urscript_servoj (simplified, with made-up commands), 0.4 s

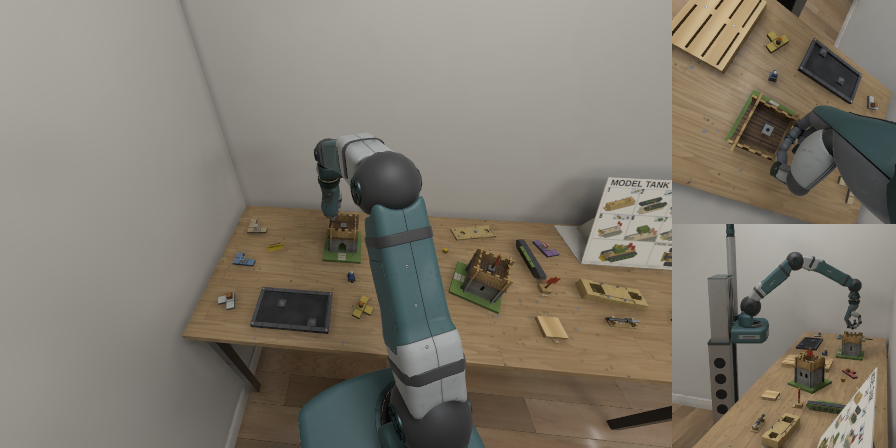R joints -2 39 79 61 -143, 658 -6 959, 52 -34 -79, -65 45 -62, 0, tips 19 38 106, 19 55 108, 6 43 74. Torso joints 598. Base. Camera 19 154 1552, 68 -17 -71, -24 -97 0
servoj([-0.0429, 0.6747, 1.3741, 1.0674, -2.5042])
rq_move(255)
set_thumb([0.019, 0.038, 0.106])
set_index([0.019, 0.055, 0.108])
set_middle([0.006, 0.043, 0.074])
set_torso([0.598])
set_base([0.000, 0.000, 0.0000])

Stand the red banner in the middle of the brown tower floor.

servoj([0.1014, 0.5549, 1.5478, 1.0204, -2.4434])
set_thumb([0.018, 0.038, 0.106])
set_index([0.018, 0.056, 0.108])
